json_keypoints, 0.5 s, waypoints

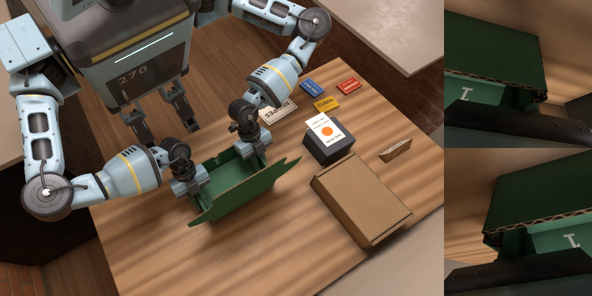R 481 -88 811, 52 -6 -85, 9 100 -1, 16. L 492 143 810, 52 -3 -86, 7 100 1, 16. Base. Camera 765 -144 1668, -42 23 -88, 57 82 -6
{"right": {"points": [418.4, -81.1, 913.2, 479.5, -105.5, 811.2, 482.7, -69.9, 810.9]}, "left": {"points": [429.9, 146.6, 913.2, 493.0, 161.2, 810.6, 490.6, 125.0, 810.4]}, "base": [0.0, 0.0, 0.000]}

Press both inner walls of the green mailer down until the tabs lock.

{"right": {"points": [420.3, -84.8, 902.5, 483.1, -112.5, 802.4, 486.6, -77.0, 801.2]}, "left": {"points": [430.4, 151.2, 903.0, 495.5, 167.9, 801.9, 493.1, 131.8, 800.9]}, "base": [0.0, 0.1, 0.000]}
